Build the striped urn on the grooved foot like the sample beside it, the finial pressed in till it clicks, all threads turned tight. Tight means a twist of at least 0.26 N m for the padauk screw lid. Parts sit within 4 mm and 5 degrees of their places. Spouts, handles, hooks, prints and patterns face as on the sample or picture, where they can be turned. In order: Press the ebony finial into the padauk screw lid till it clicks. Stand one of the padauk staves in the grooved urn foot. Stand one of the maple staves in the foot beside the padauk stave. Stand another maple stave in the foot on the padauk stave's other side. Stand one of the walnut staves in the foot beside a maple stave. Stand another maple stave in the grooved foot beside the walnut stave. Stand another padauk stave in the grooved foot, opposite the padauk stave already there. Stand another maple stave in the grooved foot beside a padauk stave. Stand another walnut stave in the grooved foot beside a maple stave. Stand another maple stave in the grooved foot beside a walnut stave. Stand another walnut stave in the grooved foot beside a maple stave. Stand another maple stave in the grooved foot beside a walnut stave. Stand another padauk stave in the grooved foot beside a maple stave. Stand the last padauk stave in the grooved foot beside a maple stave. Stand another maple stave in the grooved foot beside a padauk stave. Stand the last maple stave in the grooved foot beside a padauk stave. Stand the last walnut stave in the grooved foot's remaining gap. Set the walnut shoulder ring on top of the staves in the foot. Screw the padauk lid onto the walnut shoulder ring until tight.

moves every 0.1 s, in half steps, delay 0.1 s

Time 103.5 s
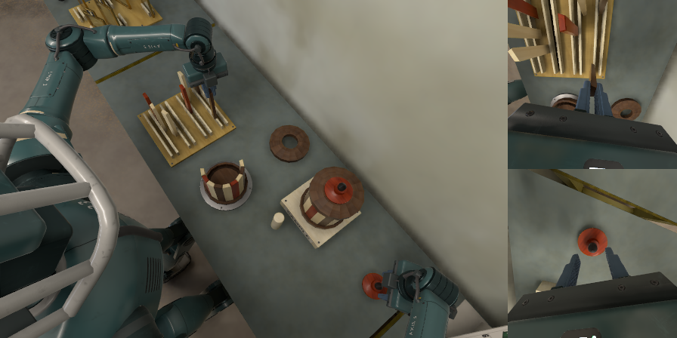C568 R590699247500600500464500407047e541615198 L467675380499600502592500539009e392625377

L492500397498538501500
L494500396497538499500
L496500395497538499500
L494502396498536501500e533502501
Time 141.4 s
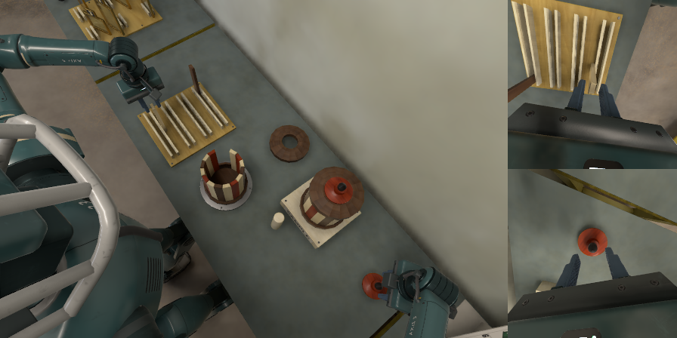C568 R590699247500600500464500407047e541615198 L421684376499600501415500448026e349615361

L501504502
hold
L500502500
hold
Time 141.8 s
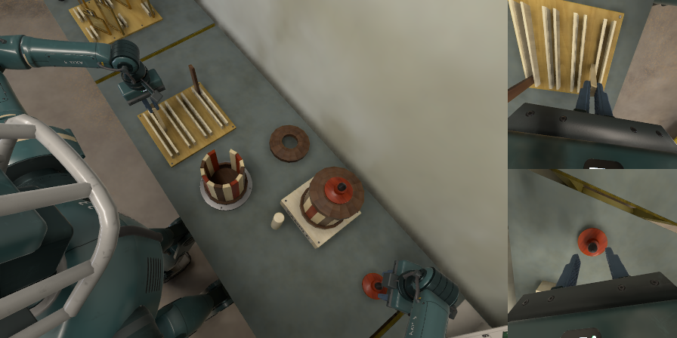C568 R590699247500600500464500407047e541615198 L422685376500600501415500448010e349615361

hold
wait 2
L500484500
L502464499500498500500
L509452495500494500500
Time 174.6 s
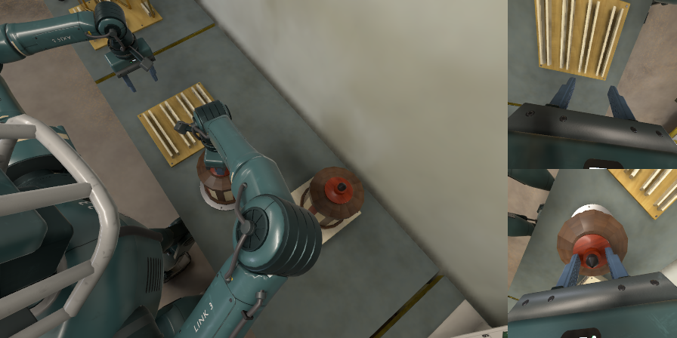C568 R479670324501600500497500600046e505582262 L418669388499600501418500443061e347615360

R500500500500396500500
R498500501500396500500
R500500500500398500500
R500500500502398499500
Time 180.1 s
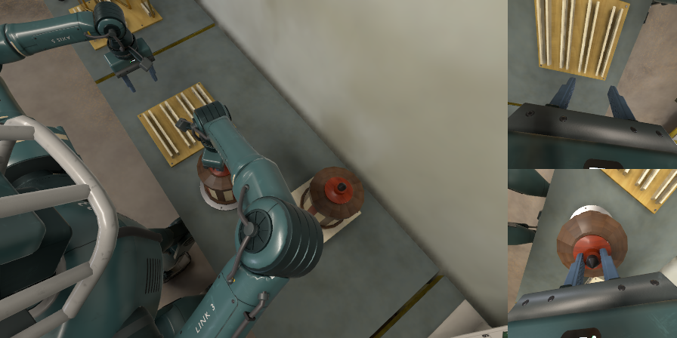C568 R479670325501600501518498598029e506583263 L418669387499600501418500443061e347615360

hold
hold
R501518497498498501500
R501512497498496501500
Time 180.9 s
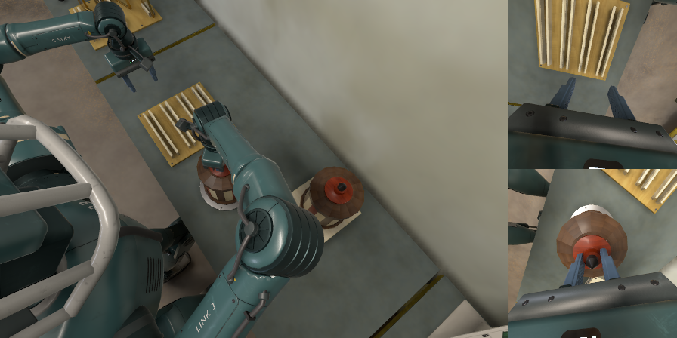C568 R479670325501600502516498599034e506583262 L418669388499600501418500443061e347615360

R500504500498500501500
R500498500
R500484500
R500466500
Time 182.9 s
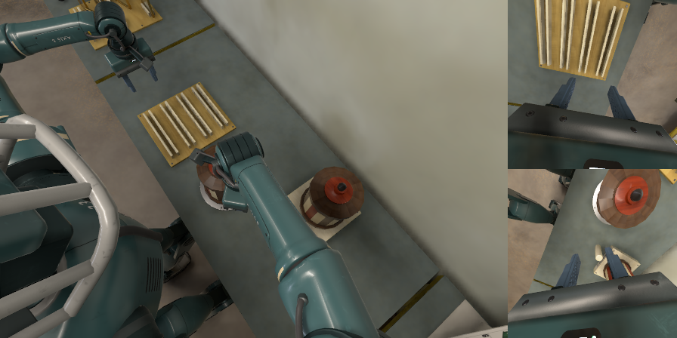C568 R493649295500600500516500599047e519567230 L418669388499600501418500443061e347615360

hold
hold
hold
hold
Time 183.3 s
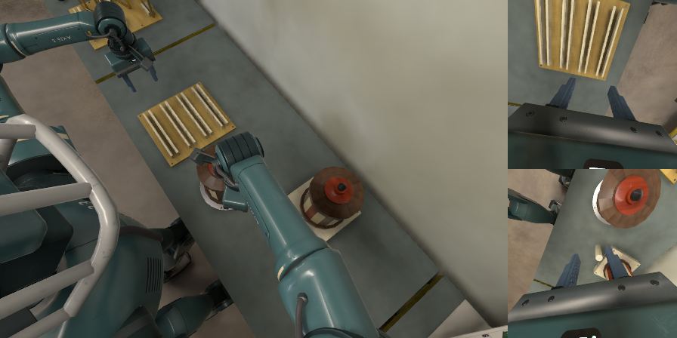C568 R493649295500600500516500599047e519567230 L418669388499600501418500443061e347615360

done
